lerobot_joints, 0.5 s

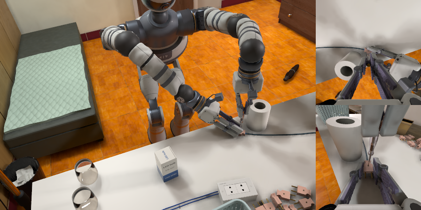R joints 149 -6 36 83 146 -13 -16, 589 140 26, 51 68 -52, 83 -54 11, 25. L joints 141 10 82 36 104 100 9, 599 153 124, 0 0 -100, -29 -96 0, 10. Torso joints 242. Camera 1192 -226 766, -74 11 -66, 24 97 -11
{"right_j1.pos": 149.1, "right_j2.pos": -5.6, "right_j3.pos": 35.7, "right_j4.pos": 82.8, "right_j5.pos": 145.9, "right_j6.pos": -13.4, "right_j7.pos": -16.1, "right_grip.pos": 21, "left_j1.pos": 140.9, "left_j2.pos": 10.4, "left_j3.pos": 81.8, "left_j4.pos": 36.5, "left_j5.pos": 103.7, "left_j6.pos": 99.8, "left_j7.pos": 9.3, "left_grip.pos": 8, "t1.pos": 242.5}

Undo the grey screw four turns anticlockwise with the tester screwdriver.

{"right_j1.pos": 148.7, "right_j2.pos": -5.3, "right_j3.pos": 36.2, "right_j4.pos": 82.4, "right_j5.pos": 145.5, "right_j6.pos": -12.7, "right_j7.pos": -15.9, "right_grip.pos": 0, "left_j1.pos": 141.5, "left_j2.pos": 11.3, "left_j3.pos": 78.9, "left_j4.pos": 39.0, "left_j5.pos": 106.2, "left_j6.pos": 97.9, "left_j7.pos": 77.4, "left_grip.pos": 0, "t1.pos": 242.0}
